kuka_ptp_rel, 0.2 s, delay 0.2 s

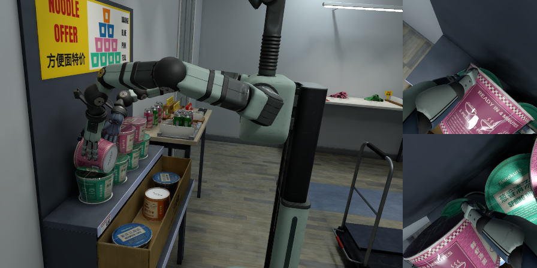R joints 98 2 48 45 3 -48 87, 643 91 418, 1 99 -13, 10 -13 -99, 33, tips 58 74 73, 28 117 86, 4 123 92, -18 117 88. L joints 111 30 57 67 50 -34 45, 629 158 437, 10 -86 -51, -20 -52 83, 34, tips 57 -74 73, 28 -117 85, 4 -123 92, -18 -119 85. Torso joints 791. Base. Camera 154 1096 773, 11 -95 -29, -99 -13 7

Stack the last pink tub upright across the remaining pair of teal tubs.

R: PTP_REL {A1 -0.03, A2 -0.02, A3 0.00, A4 -0.07, A5 0.00, A6 -0.04, A7 0.00}
R: GRIP(33.5)
R: SET_index({index_x 2.0, index_y 9.7, index_z -9.7})
R: SET_middle({middle_x 0.0, middle_y 13.2, middle_z -8.6})
R: SET_ring({ring_x 0.4, ring_y -4.4, ring_z 3.9})
L: PTP_REL {A1 -0.11, A2 -0.24, A3 -0.03, A4 -0.31, A5 -0.06, A6 -0.10, A7 0.01}
L: GRIP(36.9)
L: SET_index({index_x 1.5, index_y -9.6, index_z -8.5})
L: SET_middle({middle_x 0.7, middle_y -2.9, middle_z -3.9})
L: SET_ring({ring_x 0.5, ring_y 2.2, ring_z 1.6})
